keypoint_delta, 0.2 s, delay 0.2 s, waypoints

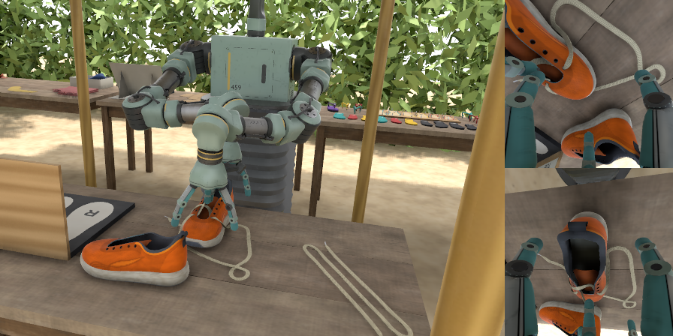R -73 442 1107, -11 99 -6, 68 3 -73, 142, tips 0 -82 147, 71 41 147, -69 41 147. L -96 442 935, -6 99 10, 89 10 -44, 142, tips 0 81 147, 68 -40 147, -71 -41 147. Base. Camera 535, 1 32 95, 100 -5 0

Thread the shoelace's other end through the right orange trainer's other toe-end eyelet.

R504488498496499500496501500t500499500i499500500m487506493 L506488501495503502497497502t500501499i516494492m500500500 B500500500
